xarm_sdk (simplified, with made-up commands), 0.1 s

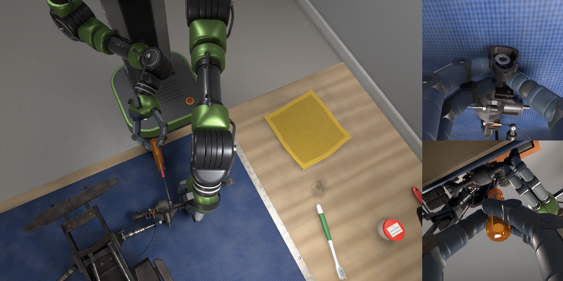R 579 -157 49, 99 -14 -10, 17 93 33, 1, tips 0 -10 143, 12 -1 144, -12 17 145. L 745 -136 28, -15 -28 -95, 98 -14 -12, 9, tips 0 20 144, 12 -9 144, -12 -4 145. Camera 847 -165 722, -30 21 -93, 44 90 6
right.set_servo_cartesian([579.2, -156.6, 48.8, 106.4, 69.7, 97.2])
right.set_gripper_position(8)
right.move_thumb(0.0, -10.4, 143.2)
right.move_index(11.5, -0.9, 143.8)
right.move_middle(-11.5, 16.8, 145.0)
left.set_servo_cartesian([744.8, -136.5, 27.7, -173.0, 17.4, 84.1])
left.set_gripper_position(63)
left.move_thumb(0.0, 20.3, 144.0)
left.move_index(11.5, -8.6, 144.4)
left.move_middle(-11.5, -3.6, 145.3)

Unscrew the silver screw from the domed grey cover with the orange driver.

right.set_servo_cartesian([579.6, -153.2, 47.3, 97.1, 31.0, 85.0])
right.set_gripper_position(0)
right.move_thumb(0.0, 19.2, 124.4)
right.move_index(11.5, -3.4, 142.5)
right.move_middle(-11.5, -24.2, 118.1)
left.set_servo_cartesian([744.5, -136.6, 26.7, -172.9, 17.3, 84.0])
left.set_gripper_position(0)
left.move_thumb(0.0, -14.4, 125.1)
left.move_index(11.5, 23.5, 122.4)
left.move_middle(-11.5, 16.5, 134.1)
